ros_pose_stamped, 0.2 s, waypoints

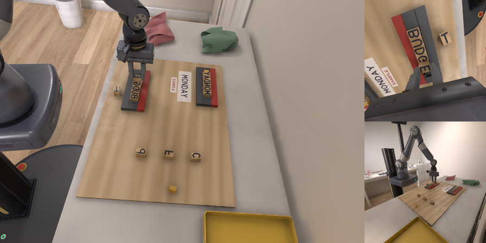R 416 157 57, 0 0 -100, -98 19 0, 27. Camera 414 -495 647, 17 59 -79, 98 -15 10
pose: {position: {x: 0.4163, y: 0.1572, z: 0.0567}, orientation: {x: -0.638, y: 0.770, z: -0.002, w: 0.001}}
gripper: {position: 0.0269}

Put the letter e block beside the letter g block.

pose: {position: {x: 0.4164, y: 0.1570, z: 0.0511}, orientation: {x: -0.638, y: 0.770, z: -0.002, w: 0.001}}
gripper: {position: 0.0190}
